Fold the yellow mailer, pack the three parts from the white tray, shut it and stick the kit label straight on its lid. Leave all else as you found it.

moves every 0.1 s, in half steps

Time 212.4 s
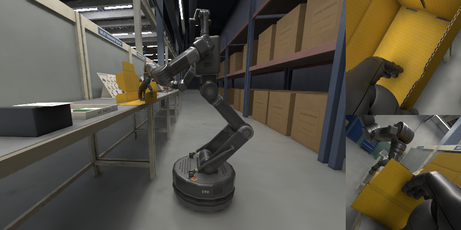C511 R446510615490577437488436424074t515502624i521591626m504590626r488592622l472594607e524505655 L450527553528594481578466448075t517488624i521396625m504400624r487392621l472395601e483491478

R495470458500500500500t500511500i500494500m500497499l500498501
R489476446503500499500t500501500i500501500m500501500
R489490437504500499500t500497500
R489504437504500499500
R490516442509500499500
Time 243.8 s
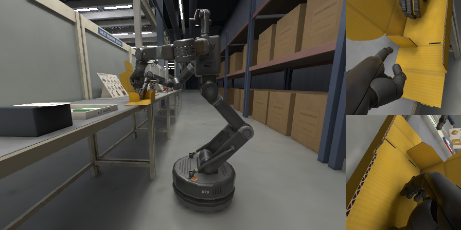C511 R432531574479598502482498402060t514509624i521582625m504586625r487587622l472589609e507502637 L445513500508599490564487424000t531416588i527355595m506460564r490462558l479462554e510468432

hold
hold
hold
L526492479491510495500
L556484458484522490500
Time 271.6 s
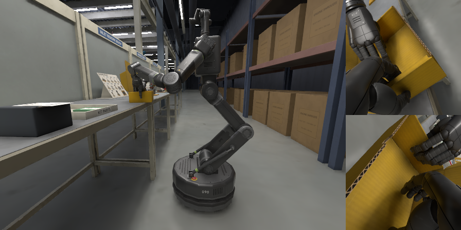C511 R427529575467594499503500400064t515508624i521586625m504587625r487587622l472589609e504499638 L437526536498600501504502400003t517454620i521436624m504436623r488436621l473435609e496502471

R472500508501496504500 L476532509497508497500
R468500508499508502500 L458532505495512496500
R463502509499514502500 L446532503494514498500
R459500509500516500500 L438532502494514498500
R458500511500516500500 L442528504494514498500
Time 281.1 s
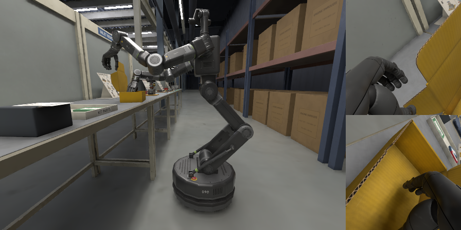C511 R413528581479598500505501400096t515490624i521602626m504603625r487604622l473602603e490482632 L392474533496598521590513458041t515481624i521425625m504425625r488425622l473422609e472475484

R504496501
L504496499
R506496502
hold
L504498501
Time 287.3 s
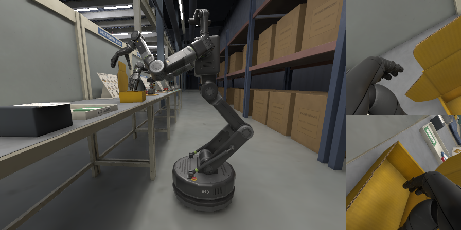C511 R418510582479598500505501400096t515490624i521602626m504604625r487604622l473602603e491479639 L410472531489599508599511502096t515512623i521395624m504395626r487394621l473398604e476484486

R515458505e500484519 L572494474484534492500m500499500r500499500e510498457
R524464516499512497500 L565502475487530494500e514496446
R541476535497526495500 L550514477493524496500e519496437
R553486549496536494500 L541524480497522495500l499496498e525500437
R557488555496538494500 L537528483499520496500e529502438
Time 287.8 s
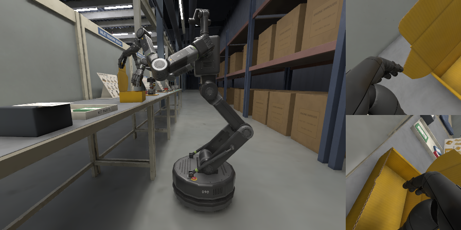C511 R426503588482598501489499401096t515490624i521602626m504604625r487604622l473602603e496479650 L425474524494600501597506476096t515512623i521395624m504394626r487393621l473399604e480484472

R557488555496538492500 L539528484499520497500e532500437
R558490553496538492500 L538528481499520497500e534502442
R556488553496540492500 L539528479499520496500
R556488553496540492500 L536528480499520496500
R558490553496538492500 L538528481499520497500
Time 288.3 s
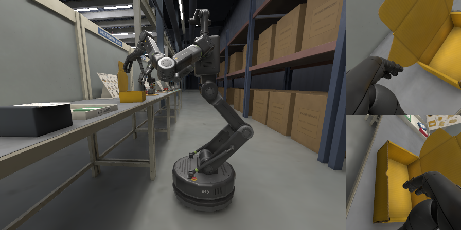C511 R439500601487599503459497409096t515490624i521602626m504604625r487604622l473602603e511482667 L434481520496600500592503461096t515512623i521395624m504394626r487393621l472395602e489485459

R557488555496538492500 L538526481499518497500
R557486555496538492500 L538528481499518497500
R556488553496538492500 L536528480501520498500
R556488553496538492500 L536528480499520497500
R556488553496538492500 L538526481499520497500
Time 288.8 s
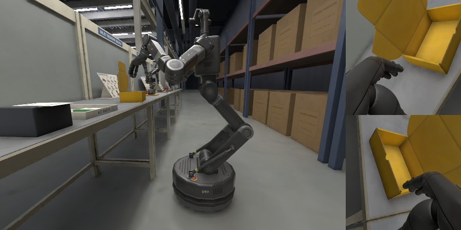C511 R455497616495600502428498431096t515490624i521602626m504604625r487604622l473602603e528480679 L444489515498600500583501444096t515512623i521395624m504394626r487393621l472395602e500489450

R556488553496538492500 L536526480499520497500
R556490553496538492500 L536528480499520497500
R544490540497530495500 L528522486499514497500
R523494520 L515510492
R505498504501504498500 L503502497500502500500
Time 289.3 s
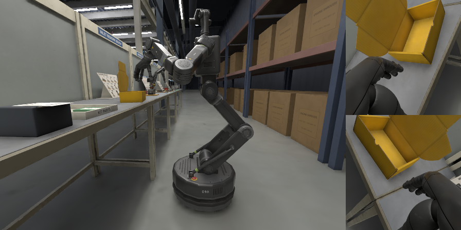C511 R467495627500600500412499453096t515490624i521602626m504604625r487604622l473602603e543473688 L452495511500600499574499433096t515512623i521395624m504394626r487393621l472395602e509490444

hold
hold
hold
L502498501
B500503498
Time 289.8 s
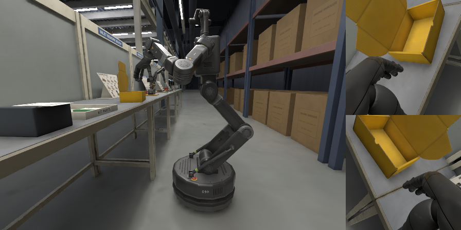C511 R467495627500600500411500454096t515490624i521602626m504604625r487604622l473602603e543473688 L451495511500600499574500433096t515512623i521395624m504394626r487393621l472395602e509490444

B501510491
B502521482
B503533472
B504543464
B506552457
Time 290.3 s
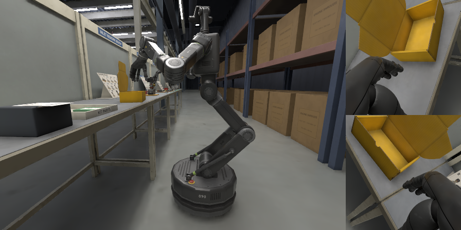C511 R470495620500600500408500462096t515490624i521602626m504604625r487604622l473602603e549473676 L444495506500600499568500426096t515512623i521395624m504394626r487393621l472395602e498489435

B507558452
B507562448
B508564445
B508564445
B507561448
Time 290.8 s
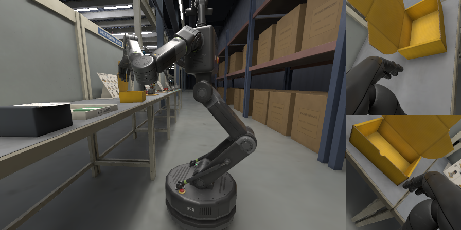C511 R474495606500600500402500478096t515490624i521602626m504604625r487604622l473602603e563473645 L429495498499600499554500416096t515512623i521395624m504394626r487393621l472395602e467490418

B506557452
B506550458
B505541465
B503532472
B502521482
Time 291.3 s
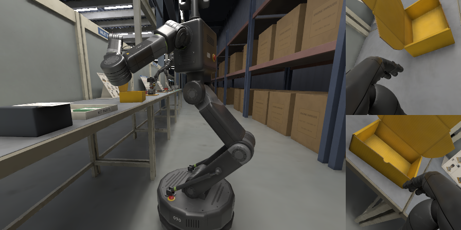C511 R475495593500600500400500493096t515490624i521602626m504604625r487604622l473602603e570473619 L414495493500600500541500409096t515512623i521395624m504394626r487393621l472395602e441490410

B501510492
hold
hold
hold
R499498497
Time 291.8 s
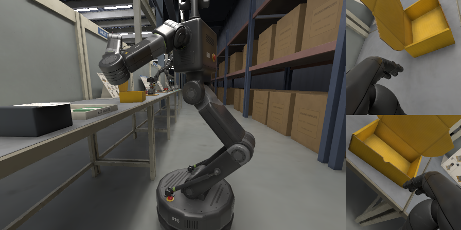C511 R476495593500600500400500494096t515490624i521602626m504604625r487604622l473602603e570473617 L414495494499600499540500408096t515512623i521395624m504394626r487393621l472395602e438490409

hold
hold
hold
hold
L494504460500508500500
L486512422500518500500
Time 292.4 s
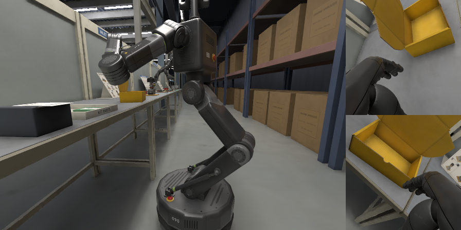C511 R475495593500600500400500494096t515490624i521602626m504604625r487604622l473602603e570473617 L413495491500600499538500408096t515512623i521395624m504394626r487393621l472395602e440489406

L482516397500522500500e556472407
L485516400500522500500e560482423
L483516399500522500500e559486437
L484514404500522500500e553496455
L482514403498522499500e546506469
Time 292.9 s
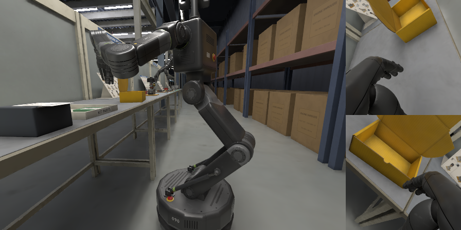C511 R475495593500600500400500494096t515490624i521602626m504604625r487604622l473602603e570473617 L409500465499600500519501402096t515512623i521395624m504394626r487393621l472395602e455485387

L484516402499522497500
L482516401498522499500
L482516401498522499500
L484516404498522499500
L484516404499522497500
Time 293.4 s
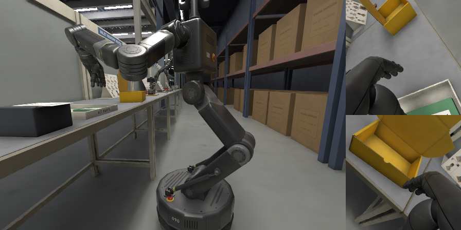C511 R475495593500600500400500494096t515490624i521602626m504604625r487604622l473602603e570473617 L405503442499600501502501400096t515512623i521395624m504394626r487393621l472395602e463487383

L484516404499522497500e508478482
L484514408498522499500e506464477
L490510442e501472484
L497504478
hold
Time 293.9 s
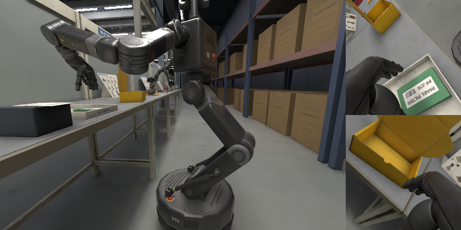C511 R475495593500600500400500494096t515490624i521602626m504604625r487604622l473602603e570473617 L402507422499600501486501401096t515512623i521395624m504394626r487393621l472395602e465482379

L501498503498500499500
hold
L499498502
hold
L497500503
hold
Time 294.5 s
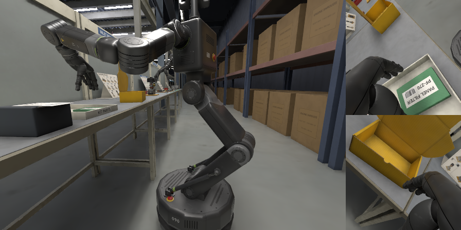C511 R475495593500600500400500494096t515490624i521602626m504604625r487604622l473602603e570473617 L402507422500600500486500401096t515512623i521395624m504394626r487393621l472395602e465482379

hold
hold
L502530518
L506560534
L508574539
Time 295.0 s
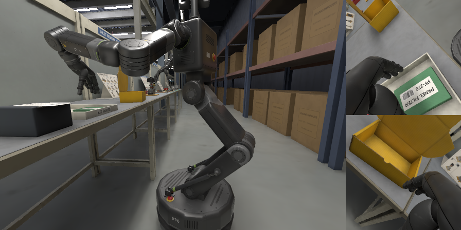C511 R475495593500600500400500494096t515490624i521602626m504604625r487604622l473602603e570473617 L402513425500600500486500401096t515512623i521395624m504394626r487393621l472395602e465484380

L506566532500498500500
L504556518
L502544507
L500540500
L500538500
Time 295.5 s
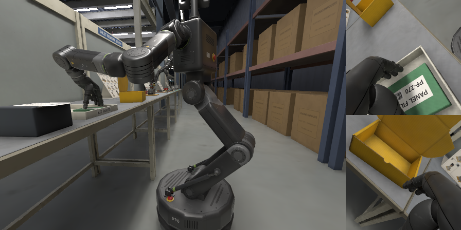C511 R475495593500600500400500494096t515490624i521602626m504604625r487604622l473602603e570473617 L403527429500600500487500401096t515512623i521395624m504394626r487393621l472395602e468489383

L499524502
L499508502
hold
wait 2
Lt500493502i500502501m500503500r500503500l500502501
Lt500487502i500508501m500508500r500509500l500506503
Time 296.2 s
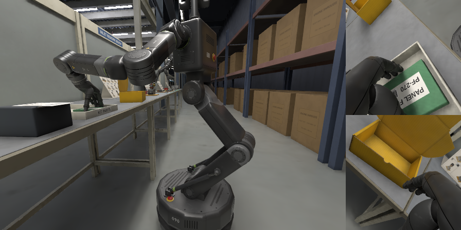C511 R475495593500600500400500494096t515490624i521602626m504604625r487604622l473602603e570473617 L403531429500600500487500401096t515511623i521395624m504394626r487394621l472396602e468491383

Lt500486501i500512501m500511500r500512500l500508504
Lt500496500i500508500m500511500r500511500
Lt500498501i500498500m500498500r500501500l500501501
Lt500489503i500497500m500497500r500498500
Lt500480503i499502502m500497500r500496500
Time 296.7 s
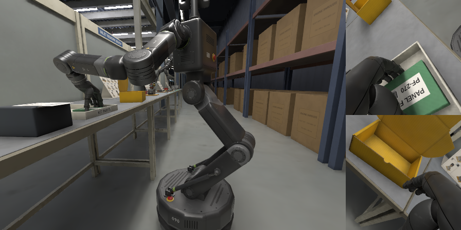C511 R475495593500600500400500494096t515490624i521602626m504604625r487604622l473602603e570473617 L403531429500600500487500401089t515506624i521401626m504402626r487403621l472402606e468491383

Li499506502m500503500r500503501
Lt500486501i499510502m500506500r500506501l500501500
hold
Li500510502r501505501
Lt499485501i500507502
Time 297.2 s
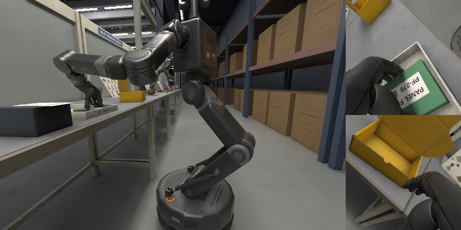C511 R475495593500600500400500494096t515490624i521602626m504604625r487604622l473602603e570473617 L403531429500600500487500401086t516502625i521401626m504401625r487402622l472403606e468491383

hold
hold
L499480502
L499458502
L500434500
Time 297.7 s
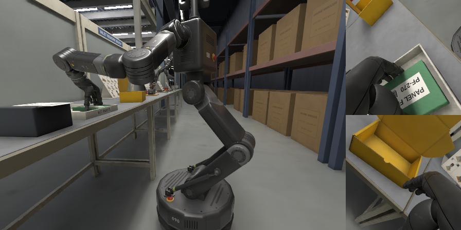C511 R475495593500600500400500494096t515490624i521602626m504604625r487604622l473602603e570473617 L403528429500600500487500401086t515502625i521400626m504401625r487401622l472403606e468489383

L502422501
L499412502
L499408502
L499406502
L499414502
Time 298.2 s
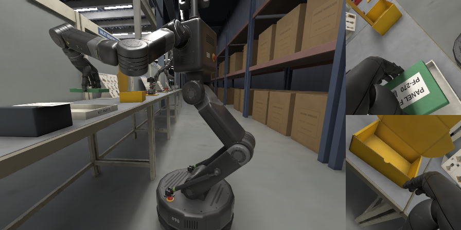C511 R475495593500600500400500494096t515490624i521602626m504604625r487604622l473602603e570473617 L403505429500600500487500401086t515502625i521400626m504401625r487401622l472403606e463482380

L499444502
hold
hold
hold
L513498542500498500500r500503500e499494497
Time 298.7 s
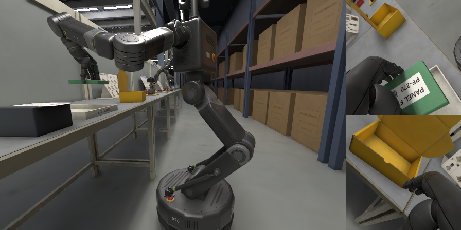C511 R475495593500600500400500494096t515490624i521602626m504604625r487604622l473602603e570473617 L403498429500600500487500401086t515502625i521400626m504401625r487401622l472403606e461479380

L526498585
L534498606500496500500
L534496606500496500500
L534498606500496500500
L532498606502496501500
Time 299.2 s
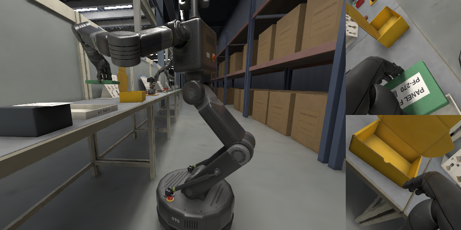C511 R475495593500600500400500494096t515490624i521602626m504604625r487604622l473602603e569473617 L410498451500600499490499401086t515502625i521400626m504401625r487401621l472403606e457475381

L533498604502496501500
L533498604502496501500e453484528
L532498606502494501500e447518550
L533496610
L533496608502496501500
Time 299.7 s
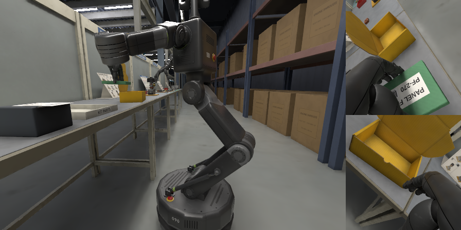C511 R475495593500600500400500494096t515490624i521602626m504604625r487604622l473602603e569473617 L419498480500600499494499400086t515502625i521400626m504401625r487401621l472403606e444476391

L531496608502496501500
L526498606502496501500
L521498608502496501500
L512498608502496501500
L506498608502496501500
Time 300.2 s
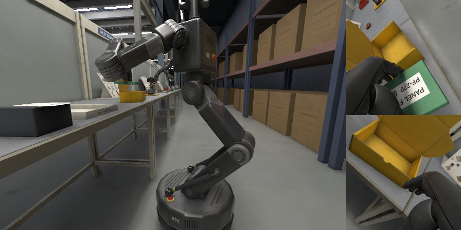C511 R475495593500600500400500494096t515490624i521602626m504604625r487604622l473602603e569473617 L425498505500600499497499400086t515502625i521400626m504401625r487401621l472403606e432487417

L504498607502496501500
L504496609502496501500
L504496609502496501500
L502498606502496501500
L503498604501494503500
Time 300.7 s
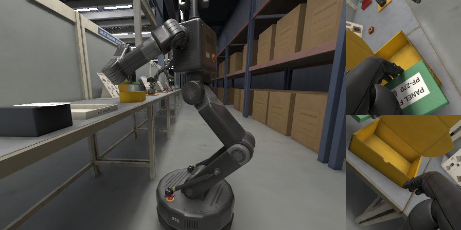C511 R475495593500600500400500494096t515490624i521602626m504604625r487604622l473602603e569473617 L425498536501600499501499400086t515502625i521400626m504401625r487401621l472403606e427489445

L502498606
L502496606502496501500
L501498597502496501500
L501498561i501506501r500504501
L499498521
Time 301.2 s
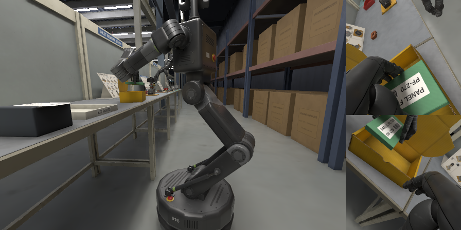C511 R475495594500600500400500494096t515490624i521602626m504604625r487604622l473602603e569473617 L426498561500600499504499400086t515502625i521400626m504401625r487401621l472403606e428485468

hold
hold
Lt499483501i500505501r500502500
hold
hold
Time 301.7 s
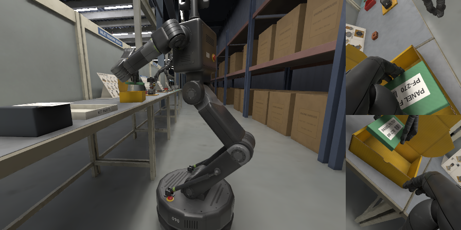C511 R475495593500600500400500494096t515490624i521602626m504604625r487604622l473602603e569473617 L426498561500600500505500400086t515503625i522401626m504402625r487402622l472403606e428485468

L501498496
L502496494t501483502m500503501
hold
hold
hold
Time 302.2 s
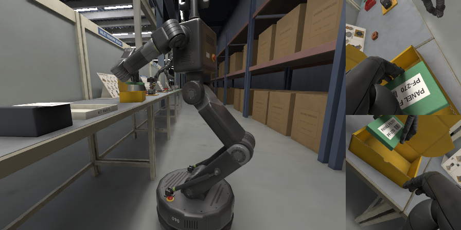C511 R475495593500600500400500494096t515490624i521602626m504604625r487604622l473602603e569473617 L426498561500600500505500400086t515503625i522401626m504402626r487402622l472403606e428485468

L477526494
L454556491
L455574489
L473574493
L489576496t502483501i499504501
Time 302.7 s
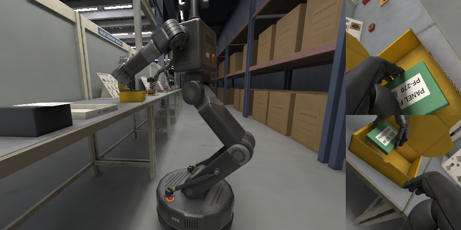C511 R475495593500600500400500494096t515490624i521602626m504604625r487604622l473602603e569473617 L418513560500600500505500400086t515503625i522401626m504402626r487402622l472403606e430490464

L497574497
L501570496
L501562496
L501546498
L501530498
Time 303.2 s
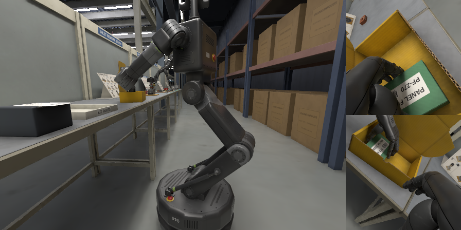C511 R475495593500600500400500494096t515490624i521602626m504604625r487604622l473602603e569473617 L417529559500600500505500400086t516502625i521400626m503401626r487402622l472403606e434496462

L501514498t499484502i500506502r500503500
hold
hold
Lt499492501i500503501m500502500r500502500
L501498498t500500499i500501500m500501500r500501500
Lt500501500i500499500m500499500r500499500l500499500
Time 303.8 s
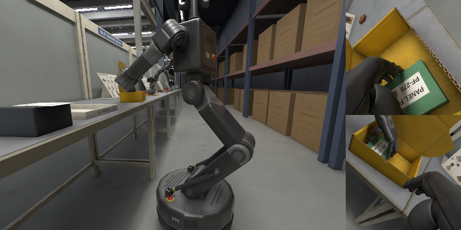C511 R475495593500600500400500494096t515490624i521602626m504604625r487604622l473602603e569473617 L417531559500600500505500400087t516502625i521399626m503401626r487401621l472403606e435497461

Lt500502500m500498500r500498500l500498499
Lt500501500m500497500r500497500l500498499
Lt500502500m500497500r500497500l500498499
Li500499500l501500500
hold
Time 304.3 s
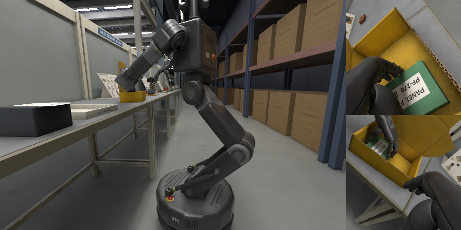C511 R475495593500600500400500494096t515490624i521602626m504604625r487604622l473602603e569473617 L418531560500600500505500400093t516506625i521399626m503398626r487398621l472400604e435497461

Li500499499l501500500
Li500499500
Lt500503499i500498499r500497500l500499500
Lt499503499i500497499m500499499r501497500l499497499
L501486498t499503499i500499500m501498499l499495497
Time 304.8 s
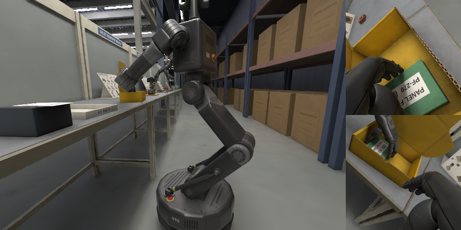C511 R475495593500600500400500494096t515490624i521602626m504604625r487604622l473602603e569473617 L417531559500600500505500400096t516509624i521397625m503397626r487396621l472399604e435497461

L501466498i500499500l500496498
L501438498l500498499
L501412496
L501394498l500501501
L501390498
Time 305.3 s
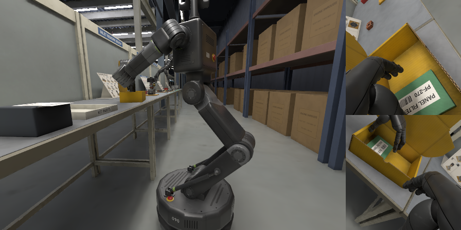C511 R475495593500600500400500494096t515490624i521602626m504604625r487604622l473602603e569473617 L418517559499600500505500400096t515510624i521396625m504396625r488395621l472396602e431491463

L501410498
L501454496
hold
hold
hold
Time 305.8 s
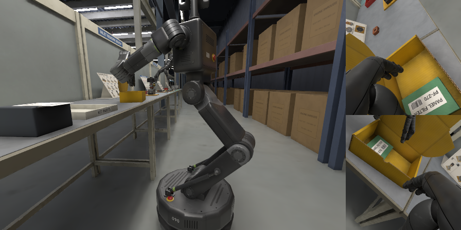C511 R475495593500600500400500494096t515490624i521602626m504604625r487604622l473602603e569473617 L418503559500600500505500400096t515510624i521396625m504396625r488395621l472396603e428486465

L503500454499494502500t500492501i500505501m500505500r500506500l500503502
L505500411499490504500i500510501l500507504
L505500386498488506500i500505500m500505500r500506500l500507504
L507500386498490506500t500497500i500503499m500505500r500506500l500503501
L506502388498490506500t499500500i500499500m500501500l500502501
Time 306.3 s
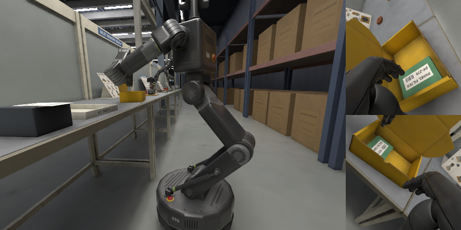C511 R475495593500600500400500494096t515490624i521602626m504604625r487604622l473602603e569473617 L419503540496600499512500401084t515502625i521404625m504402625r488402621l472404607e428490447

L505502390499490504500t500493501i500503501m500502501
L505502390497490503500t500499500i500502500m500502500
L505502390496490505500t500495500i500503500
L506502388496490505500t500488501i500506501m500504500
L503502389498488506500t500502500i500499500m500501500
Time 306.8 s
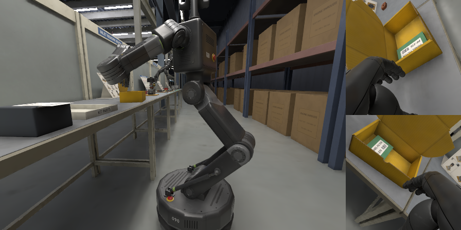C511 R475495593500600500400500494096t515490624i521602626m504604625r487604622l473602603e570473617 L420504509491600497522499402071t515493626i521409626m504406625r488405621l472404607e432489419

L486502396499490504500t500505499
L465502404497492503500
L446502410497492503500
L436502415499492504500
L431502416499492504500
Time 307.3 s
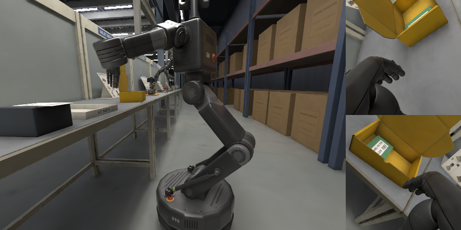C511 R475495593500600500400500494096t515490624i521602626m504604625r487604622l473602603e570473617 L410505487488599495529499404080t515501624i521406626m504405625r488405621l472404607e441477394

L431502416499492504500
L433502416498492506500
L432500418498492506500
L431500418499490504500
L431500418499490504500
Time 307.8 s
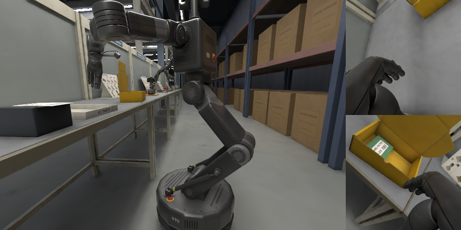C511 R475495593500600500400500494096t515490624i521602626m504604625r487604622l473602603e570473617 L391505463484599493537499407080t515501624i521406626m504405625r488405621l472404607e449457380

L431502416497492503500
L432502418496492505500
L431500418498492506500
L431500416498492506500
L431500416499492504500
